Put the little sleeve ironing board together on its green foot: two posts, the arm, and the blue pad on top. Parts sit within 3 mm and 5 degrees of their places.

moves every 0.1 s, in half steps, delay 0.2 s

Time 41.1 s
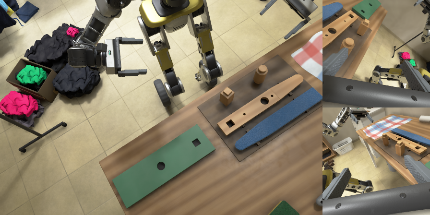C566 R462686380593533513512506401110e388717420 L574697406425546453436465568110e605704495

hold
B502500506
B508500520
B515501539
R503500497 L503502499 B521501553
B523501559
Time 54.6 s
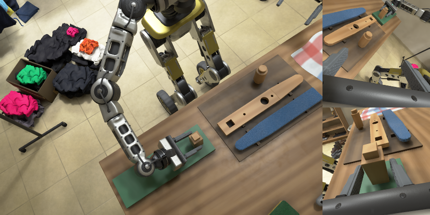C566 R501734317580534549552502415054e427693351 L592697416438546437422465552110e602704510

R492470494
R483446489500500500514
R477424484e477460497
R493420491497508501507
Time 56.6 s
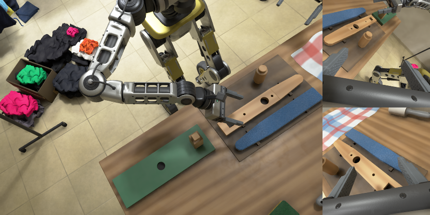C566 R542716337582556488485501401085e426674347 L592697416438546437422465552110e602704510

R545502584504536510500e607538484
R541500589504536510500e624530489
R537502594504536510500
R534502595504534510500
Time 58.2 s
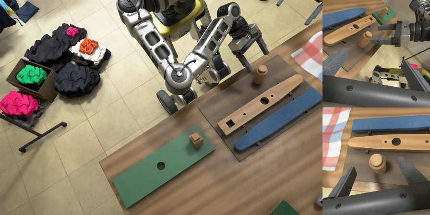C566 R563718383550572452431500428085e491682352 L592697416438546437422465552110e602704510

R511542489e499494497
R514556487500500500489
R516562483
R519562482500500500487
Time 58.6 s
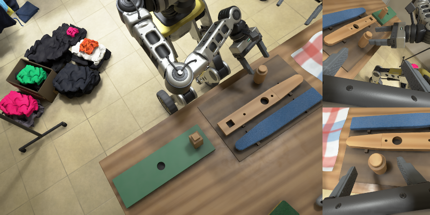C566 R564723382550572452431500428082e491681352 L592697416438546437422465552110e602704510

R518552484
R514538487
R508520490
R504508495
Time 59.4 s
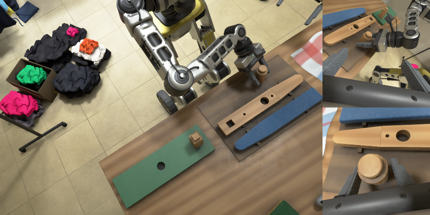C566 R569738377550572452431500428058e490688354 L592697416438546437422465552110e602704510

R500500500500500500490
R500500500500500500490
R500500500500500500490
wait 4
R500478500
R498452499
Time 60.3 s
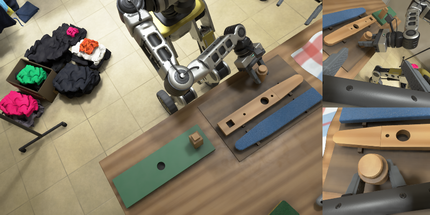C566 R569738377550572452431500428041e490688354 L592697416438546437422465552110e602704510

R493422495
R488404488500504500500e494444482
R480396481500506500500
R470400474500510500500
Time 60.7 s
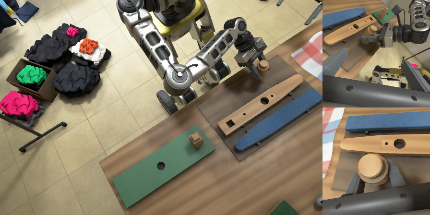C566 R568723376550572451430500429041e489680351 L592697416437546437422465552110e602704510

R451420457500516500500
R432446441500520500500
R419474429500524500500
R413492424499526502500
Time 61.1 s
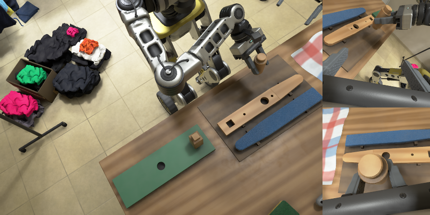C566 R557706367545572447423500436041e481671346 L592697416437546437422465552110e602704510

R413500424499526502500
R410500425500528500500e411496484
R410500425500528500500e409494490
R410500425500526500500e406496497
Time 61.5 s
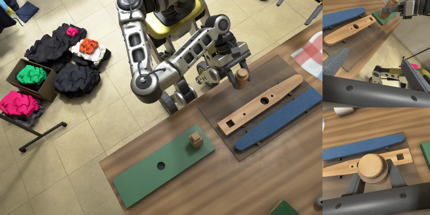C566 R541705353535572440414500450041e468671342 L592697416437546437422465552110e602704510

R410500425500526500500e403496503
R410500425499526502500e406496508
R409500427499526502500e411496515
R411500428500526500500e413494520
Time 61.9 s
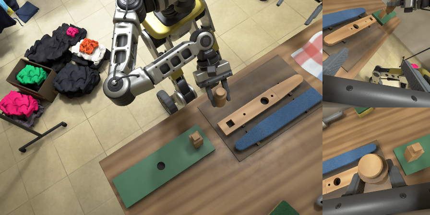C566 R519705335521572434405500470041e442670342 L592697416438546437422465552110e601704510

R411500428500526500500
R410498425500528500500
R409498427500528500500
R409500427499526502500
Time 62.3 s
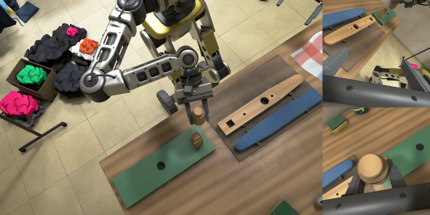C566 R502705322510572431401500486041e428669346 L592697416437546437422465552110e602704510

R411500428499526502500
R411500428498526499500
R410506430498526499500
R415518434500524500500
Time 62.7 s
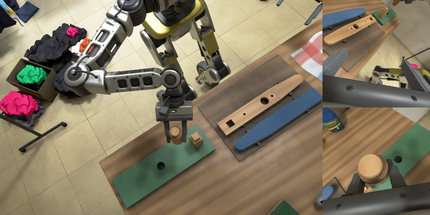C566 R481705305494572431400500508041e413669354 L592697416438546437422465552110e602704510

R437550449500518500500
R459582468500512500500e493510506
R479598483e503512499
R490594492500504500500
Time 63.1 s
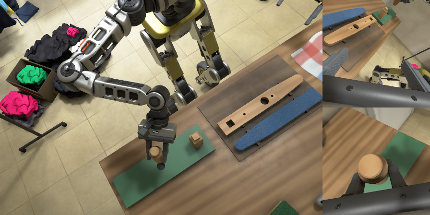C566 R467716294485572433402500522041e408670357 L592697416438546437422465552110e602704510

R498576499500502500500
R501552503
R501526503
hold
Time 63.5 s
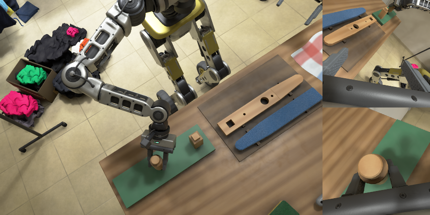C566 R465732293483572433403500524041e410673356 L592697416438546437422465552110e602704510

hold
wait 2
R501502498
R501508498
R501510498
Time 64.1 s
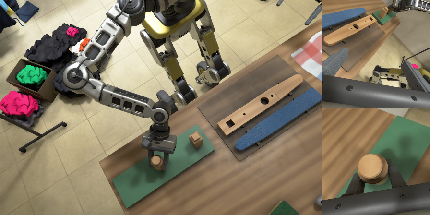C566 R465733293483572433403500524041e410674356 L592697416438546437422465552110e602704510

R500508500
R500506500
R498504499
R500502500
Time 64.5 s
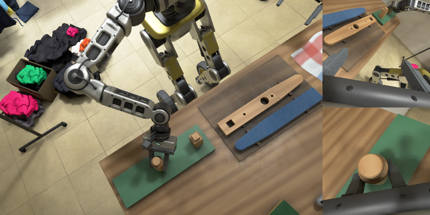C566 R465735292484572433403500524041e411674356 L592697416438546437422465552110e602704510

R502502501
R502504501
R501504503
R499502502
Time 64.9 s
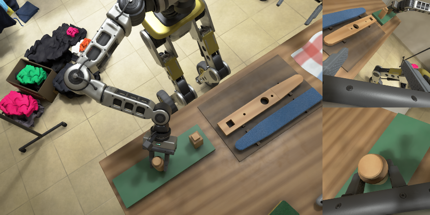C566 R466735292483572433403500524041e411675355 L592697416438546437422465552110e602704510

R497502501
R498506499
R501510498
R500510500
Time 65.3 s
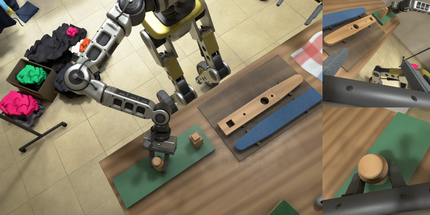C566 R465736293484572433403500523041e411675356 L592697416438546437422465552110e602704510

R500510500
hold
hold
hold
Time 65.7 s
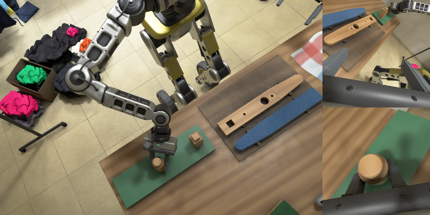C566 R465738292483572433403500524041e411675355 L592697416438546437422465552110e602704510

R500500500500500500517
hold
hold
hold
R501488503500500500510
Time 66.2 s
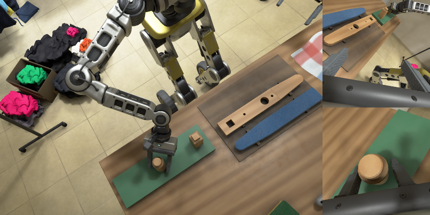C566 R465738292483572433403500524058e411675355 L592697416438546437422465552110e602704510

R502468510
R504438517498500499511
R506412522
R517408527500492500506
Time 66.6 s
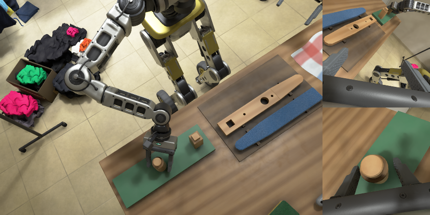C566 R466734294483572433403500524078e410674356 L592697416438546437422465552110e602704510

R535422530502478501500
R546450530502468501500
R552480526500462500500
R555500523500460500500
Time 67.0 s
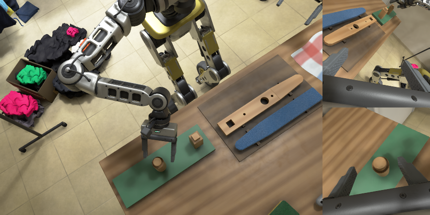C566 R470718299489572431401500516085e407671358 L592697416437546437422465552110e602704510

R555506523500460500500
R555504525500460500500
R555504525500460500500
R555504525500460500500e503494497
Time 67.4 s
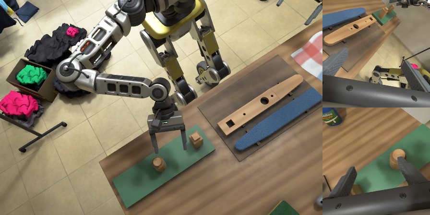C566 R481715304508572431401500488085e407670358 L592697416438546437422465552110e602704510

R555504525500460500500
R554504527501460498500
R554504527501460498500
R556504528500460500497
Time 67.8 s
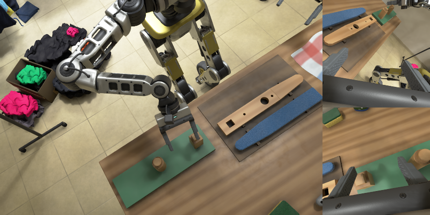C566 R493716309527572436408499460085e407670358 L592697416438546437422465552110e602704510

R554504527500460500500
R553504529502460501500
R553502529502460501500
R553502529500460500500
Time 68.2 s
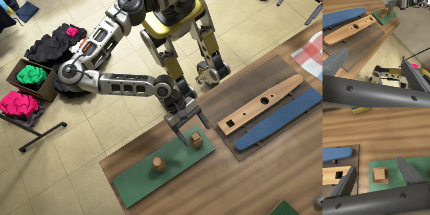C566 R506717316547572449427500432082e409671356 L592697416438546437422465552110e602704510

R551504528500460500500
R550504530500460500500
R550504530500460500500e527498483
R550504530500460500500e529496482
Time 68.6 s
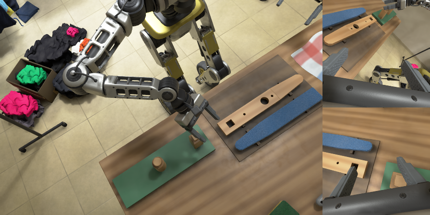C566 R517718322559573465450500414082e414671353 L592697416438546437422465552110e602704510

R550502530500460500500e536498481
R548504531500460500500
R548504531500460500500
R548504531500458500497
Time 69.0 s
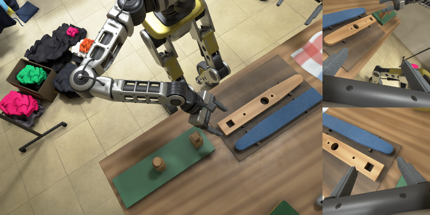C566 R528719328567573484477500403082e421671349 L592697416438546437422465552110e601704510

R548504531500458500500
R548504531500460500500
R546504530500460500500
R546504530500460500500
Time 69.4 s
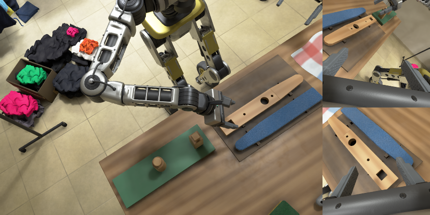C566 R537719334569573502503500400079e428673346 L592697416438546437422465552110e601704510

R546504530498460499500
R544506529497460501500
R543508527499462502500
R534520523500470500500
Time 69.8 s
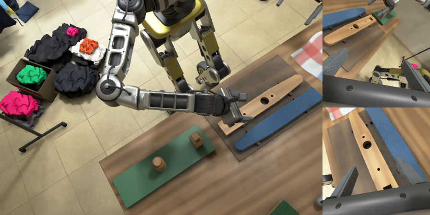C566 R548720341564573524535500406079e444677342 L592697416438546437422465552110e601704510

R518534514500484500500
R505534504500494500500
hold
R500504500
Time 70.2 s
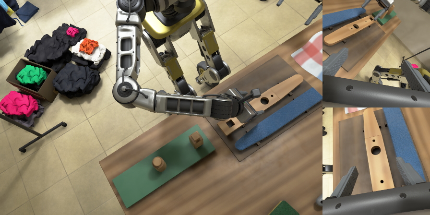C566 R554725345558573535552500414079e452680342 L592697416438546437422465552110e601704510

hold
hold
R506518502500500500497
R512538507500500500496
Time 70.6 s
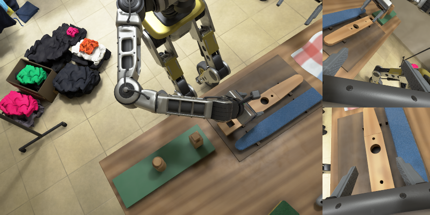C566 R554727345558573536552500415079e452681342 L592697416438546437422465552110e601704510

R519558512
R521566513e524524506
R521556513
R518538510
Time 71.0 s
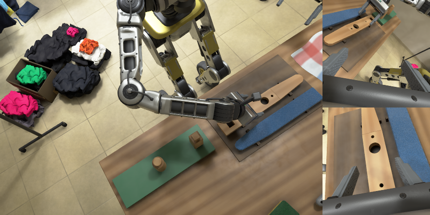C566 R556736347558573536552500415075e456685343 L592697416438546437422465552110e602704510

R510520507
hold
hold
R500498500500500500460
